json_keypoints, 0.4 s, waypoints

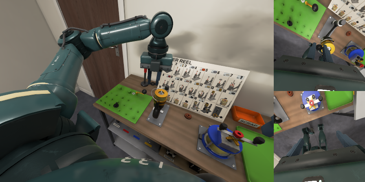R 317 -154 317, 0 0 -100, 0 -100 0, 110. L 417 202 247, 4 2 -100, 40 -92 0, 23. Base. Head 37 40. Camera 97 51 484, 61 46 -64, 60 -80 0
{"right": {"points": [316.9, -153.9, 437.3, 316.9, -88.9, 317.3, 316.9, -218.9, 317.4]}, "left": {"points": [412.4, 199.4, 366.5, 426.0, 182.7, 246.5, 408.9, 221.7, 246.7]}, "base": [0.0, 0.0, 0.000], "head": [0.646, 0.699]}

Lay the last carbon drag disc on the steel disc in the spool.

{"right": {"points": [317.2, -154.0, 436.8, 317.1, -89.0, 316.9, 317.1, -219.0, 316.8]}, "left": {"points": [419.9, 156.7, 355.6, 427.6, 138.8, 235.6, 412.3, 174.3, 235.6]}, "base": [-0.1, 0.2, 0.000], "head": [0.643, 0.700]}
